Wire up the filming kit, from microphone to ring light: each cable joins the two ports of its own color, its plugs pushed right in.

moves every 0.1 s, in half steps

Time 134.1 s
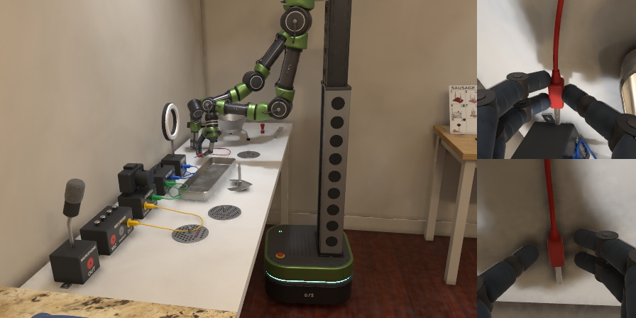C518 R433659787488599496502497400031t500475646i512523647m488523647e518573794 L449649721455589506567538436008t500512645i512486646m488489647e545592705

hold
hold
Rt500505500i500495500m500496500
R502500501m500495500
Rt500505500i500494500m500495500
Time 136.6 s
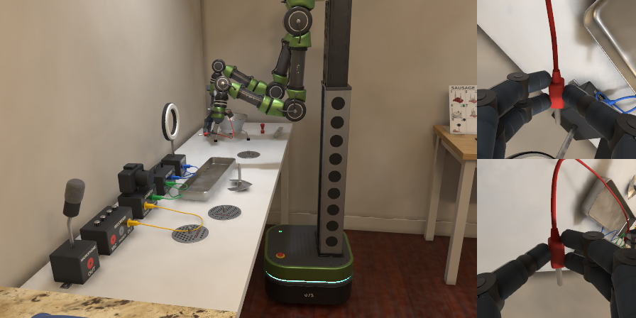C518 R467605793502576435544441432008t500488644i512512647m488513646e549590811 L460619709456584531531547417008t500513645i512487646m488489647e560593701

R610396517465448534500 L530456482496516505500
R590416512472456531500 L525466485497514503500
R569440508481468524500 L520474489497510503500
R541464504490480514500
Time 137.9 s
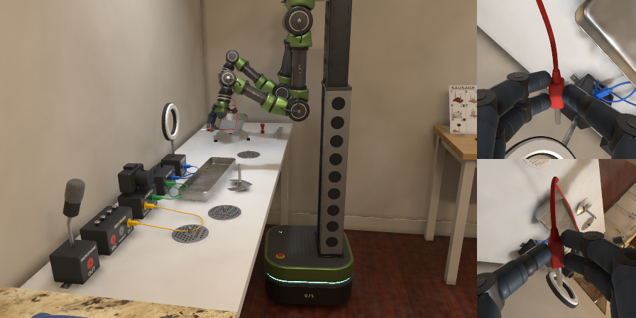C518 R482591793507565425568442456008t500487645i512512647m488512646e560592812 L464613705456584532524545414008t500513645i512487646m488489647e563593699

B501520500
B501524500
B501529499
B501533499
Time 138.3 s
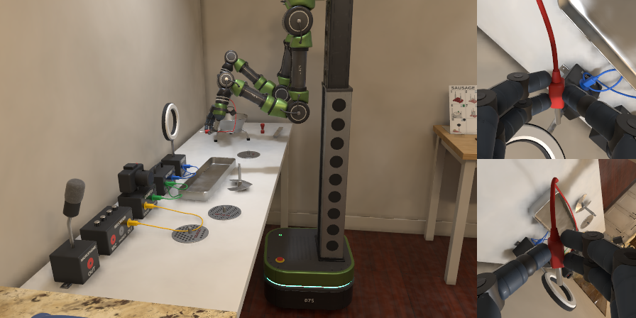C518 R480591783507565425568442456008t500487645i512512647m488512646e558592803 L462613694456584532523545414008t500513645i512487646m488489647e562593690

B501538500
B501542500
B502546500
B502549499
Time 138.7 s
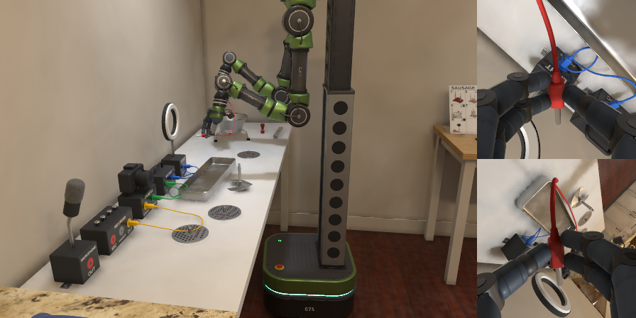C518 R478591765507565425568442456008t500487645i512512647m488512646e556592786 L460613677456584532523545414008t500513645i512487646m488489647e559593673

B502553499
B502557499
B502561500
B502564500
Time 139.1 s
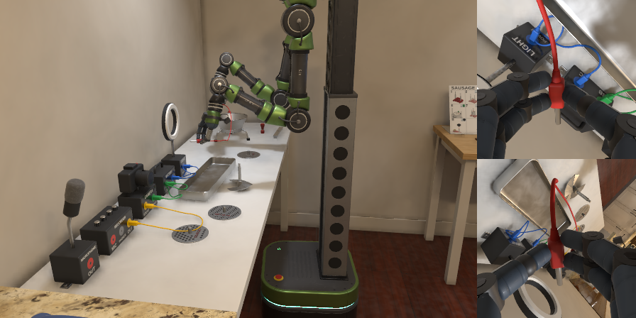C518 R475591745507565425568442456008t500487645i512512647m488512646e553592764 L457613657456584532523545414008t500513645i512487646m488489647e556593651

B502566499
B502568499
B502571499
B502573499
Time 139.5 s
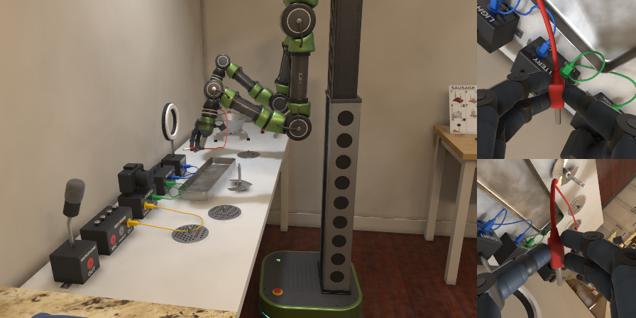C518 R470591714507565425568442455008t500487645i512512647m488512646e549592736 L452613626456584532523545414008t500513645i512487646m488489647e552593623

B503575499
B503576499
B503577499
B502577499
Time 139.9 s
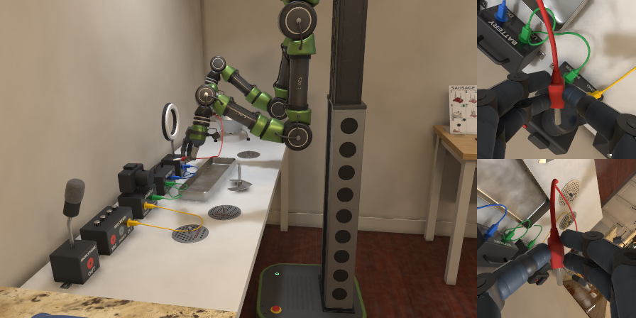C518 R465591683506565425568442455008t500487645i512512647m488512646e544592705 L447613595456584533523545414008t500513645i512487646m488489647e547593592

B502578500
B502578500
B503578499
B503577499
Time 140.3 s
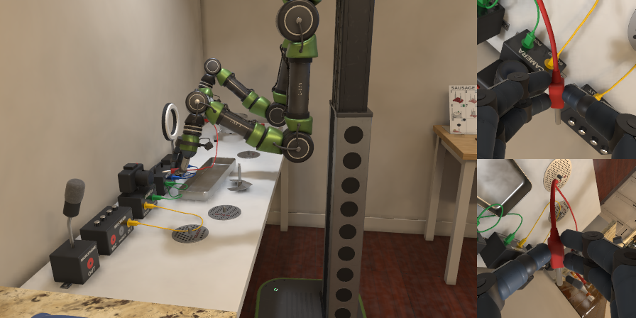C518 R461591652506566425568442455008t500487645i512512647m488512646e540592674 L442613564456584533523545414008t500513645i512487646m488489647e542593561

B503576499
B502575499
B502574499
B502572499
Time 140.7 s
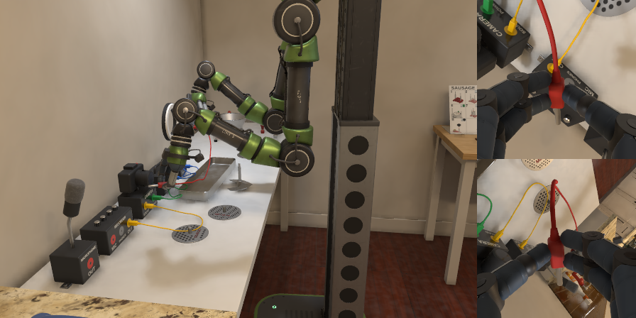C518 R456591622506566425568442455008t500487645i512512647m488512646e535592643 L437613533457584533522545414008t500513645i512487646m488489647e537593530

B503569499
B502567499
B502565500
B502562500
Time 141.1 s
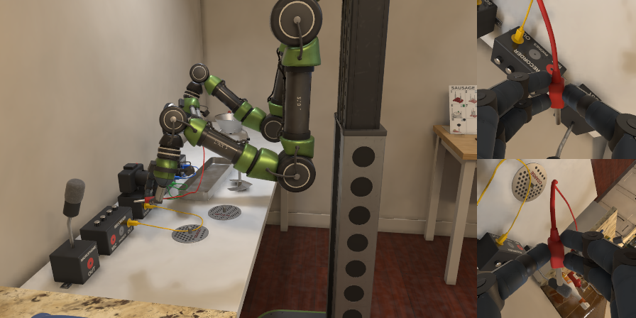C518 R452591595506566425568442455008t500487645i512512647m488512646e531592616 L433614507457584533522545414008t500513645i512487646m488489647e533593503

B502558499
B502555499
B502552499
B502548500
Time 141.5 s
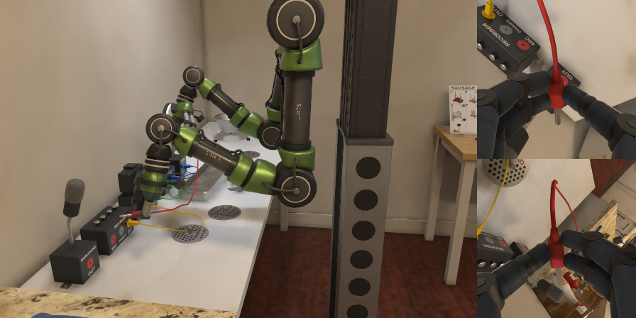C518 R449591575506566425567442455008t500487645i512512647m488512646e527592593 L429613487457584533522545414008t500513645i512487646m488489647e529593480

B501543500
B501539500
B501535499
B501531499
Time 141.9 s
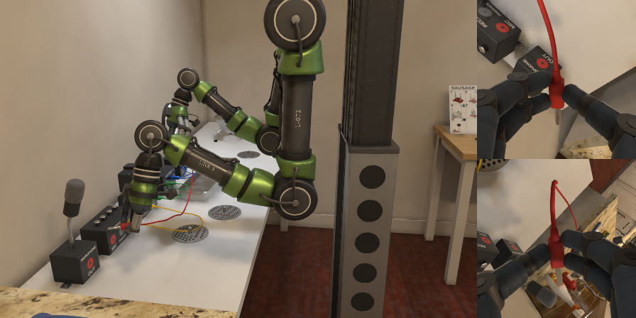C518 R446591557506566425567442454008t500487645i512512647m488512646e524592577 L426613469457584533522545414008t500513645i512487646m488489647e526593464

B501526500
B501521500
B501516500
Rt500520491i500479490 B500511500
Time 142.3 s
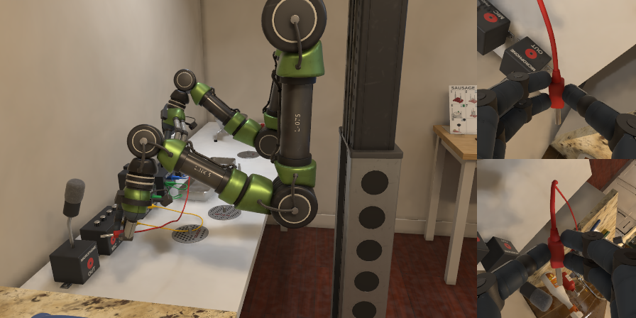C518 R444591549506566425567442454008t500487645i512512647m488512646e523592568 L425614461457584533522545414008t500513645i512487646m488489647e524593455

Lm500522489 B500506500
hold
hold
hold
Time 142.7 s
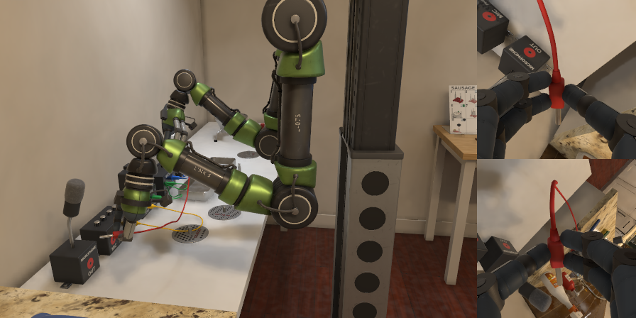C518 R444591549506566425567442454008t500487645i512512647m488512646e523592566 L425613461457584533522545414008t500513645i512487646m488489647e524593453

hold
hold
hold
R497504495501506498500 L502514509494506498500
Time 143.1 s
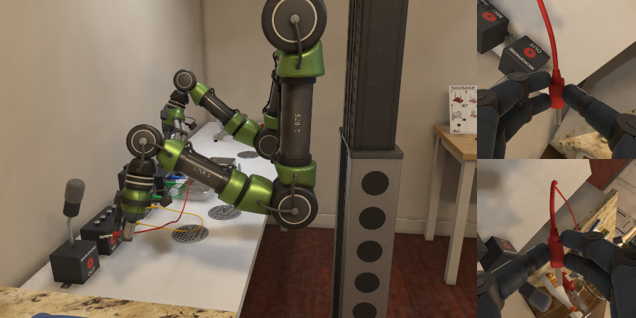C518 R444591549506565425567442454008t500487645i512512647m488512646e523592566 L425613461457584533522545414008t500513645i512487646m488489647e524593453

R490512493501514496500 L499532525485516494500
R479528487500530494500 L494562548472530488500
R467542484501544490500 L489588566459544484500
R458556481503556490500 L483604578451554483500
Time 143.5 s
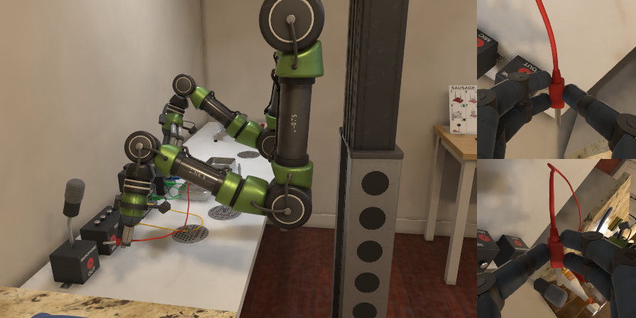C518 R440595547497566425557439445008t500487645i512512647m488512646e524592565 L424623467467591526510531405008t500513645i512487646m488489647e522593453

R453564482505562491500 L480610584446558484500
R452572486506568493500 L471608585448558485500
R451578490509572498500 L463604585451556488500
R453578497510574503500 L448594577459548490500
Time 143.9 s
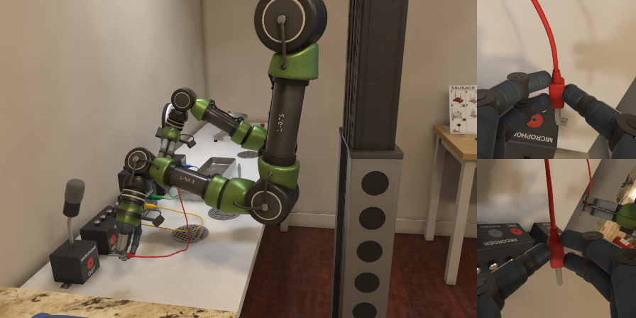C518 R433605545477568430535439429008t500487645i512512647m488512646e530593563 L420638478479597510485507401008t500513645i512487646m488489647e514593457

R458576502512570508500 L437584567468538495500
R467560505512558510500 L438562548480524496500
R477542506510542509500 L449542531490514499500
R489522503 L468522516
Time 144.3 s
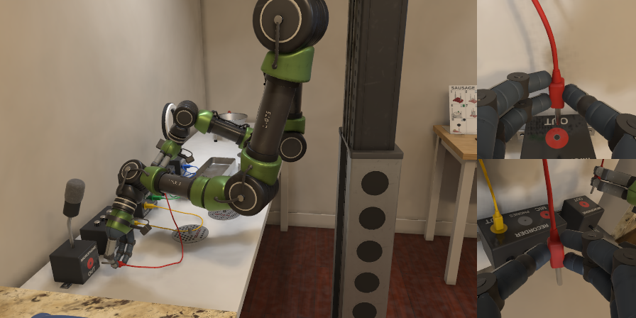C518 R426616546452570447510445417008t500487645i512512647m488512646e537593563 L410650487483599499469494405008t500513645i512487646m488489647e502590464

hold
hold
R502500501500502500500
hold
hold
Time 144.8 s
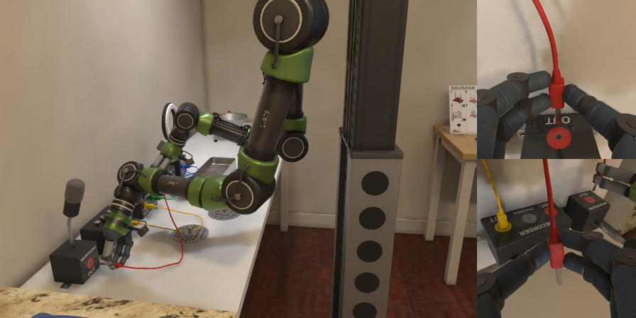C518 R426617546450570449508446416008t500487645i512512647m488512646e538593563 L409651488483598499468494405008t500513645i512487646m488489647e501590465

L489498501t500477489i500519491m500523488
L479498502502502501500t500475488i500521490m500524487
L470498504t500475487m500525487
L467500505
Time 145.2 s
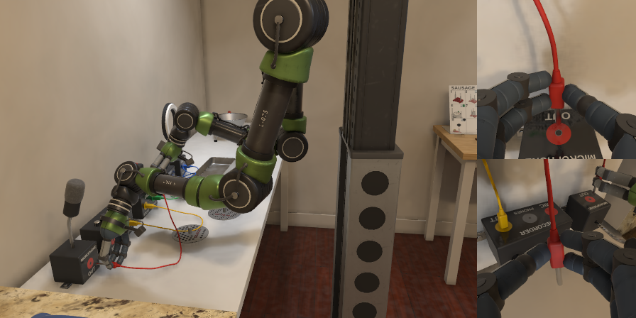C518 R426617546450570449508446416008t500487645i512512647m488512646e537593563 L407651488483598500468494406008t500513645i512487646m488489647e498589466

L474500505
L480498505
L487498502
R502498499 L489498503
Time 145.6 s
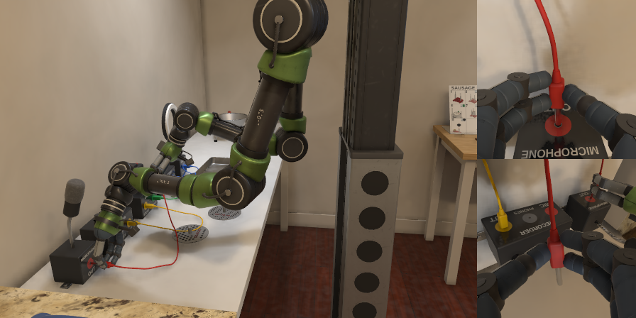C518 R426617546450570449508446416008t500487645i512512647m488512646e537593563 L402651489483598500467494406008t500513645i512487646m488489647e495588467

L491498502
L491498502
hold
hold
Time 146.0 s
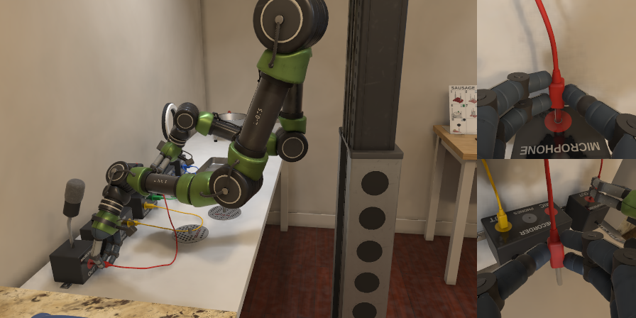C518 R426617546450570449508446416008t500487645i512512647m488512646e537593563 L401651489483598500467494406008t500513645i512487646m488489647e493587468

hold
hold
L489498501t500471483i500524487m500528484
L478498504t500465478i500529484m500533480
L467498507t500464477i500530483m500534479
